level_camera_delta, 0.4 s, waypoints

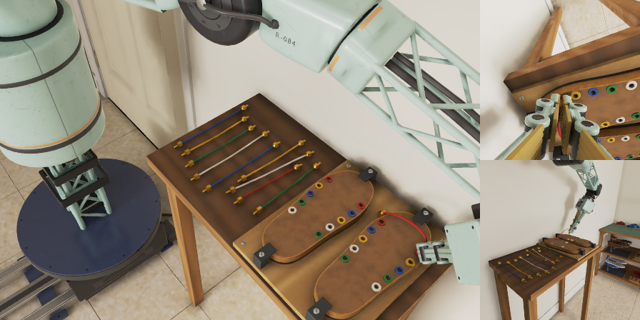R 330 684 385, -8 88 46, -99 0 -17, 3. Base. Camera 760, 0 75 66, 100 0 0

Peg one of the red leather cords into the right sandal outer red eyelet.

R500511501500500500499 B500500500
